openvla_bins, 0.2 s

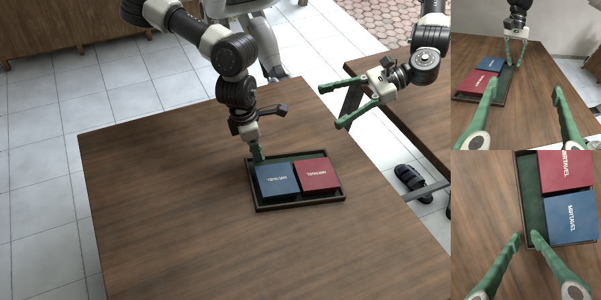R 87 8 1009, 25 58 78, 17 76 -62, 24. L 289 -121 997, -90 37 23, -15 -77 63, 124. Camera 825, 0 -63 -77

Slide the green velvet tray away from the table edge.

128 133 134 127 129 129 49 128 128 128 128 128 128 255
